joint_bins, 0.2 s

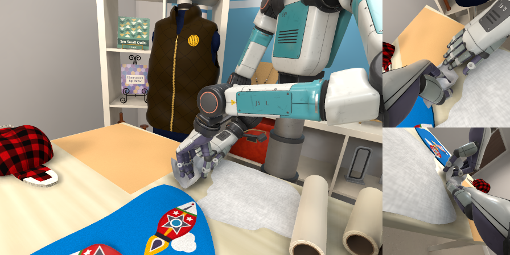R joints 16 18 -82 101 -27 -64 64, 297 92 750, 19 0 -98, 87 46 17, 26, tips 55 104 75, 27 140 93, 4 150 97, -18 142 92, -39 120 81. L joints 20 53 -52 110 49 -60 -1, 360 200 802, -21 21 -95, -64 71 30, 5, tips 15 -38 122, 21 -59 122, 4 -56 123, -12 -57 119, -27 -74 108. Torso joints 503. Camera 481 741 1122, -15 -93 -32, -99 14 6

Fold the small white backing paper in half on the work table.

128 128 128 128 128 128 128 61 128 128 128 128 128 127 128 128 128 128 128 128 128 128 128 138 118 123 123 126 104 132 8 128 126 127 128 129 128 128 129 128 128 131 128 128 128 128 128
